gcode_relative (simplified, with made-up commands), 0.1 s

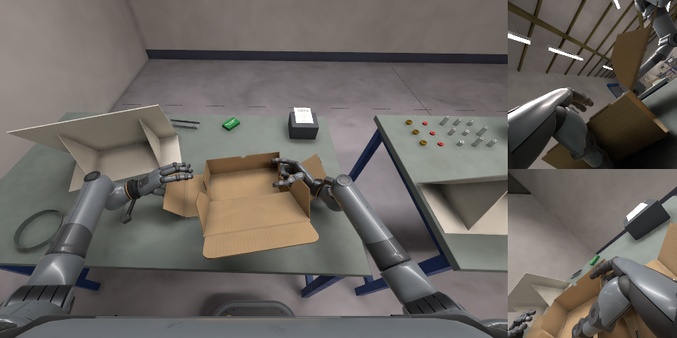R 560 -79 77, 1 99 -10, 100 -2 -5, 59, tips 18 -6 123, 28 96 126, 6 44 75, -13 40 66. L 516 248 67, 29 -78 -56, -19 52 -83, 96, tips 17 13 122, 29 -106 123, 6 -107 124, -18 -107 121. Base. Head 0 52. Camera 121 1 659, 62 0 -79, 0 -100 0

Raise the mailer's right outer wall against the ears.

T1 G91 G1 X0.0 Y0.0 Z0.0 A0.0 B0.0 C0.0 S59.8
T2 G91 G1 X0.7 Y-4.6 Z2.1 A0.2 B-0.1 C-0.7 S96.0
